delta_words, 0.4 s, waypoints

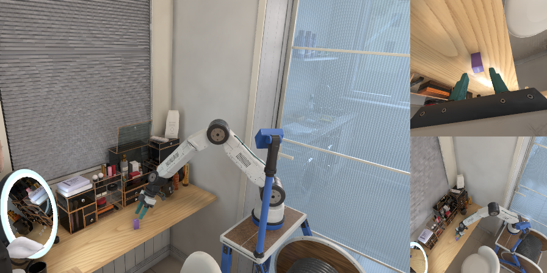R -313 947 1397, -41 87 -26, 53 0 -85, 47. Camera 1030, 2 32 95, 100 -5 0

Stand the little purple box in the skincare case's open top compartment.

R left 12 down 26 near 7 cw 2 close 4
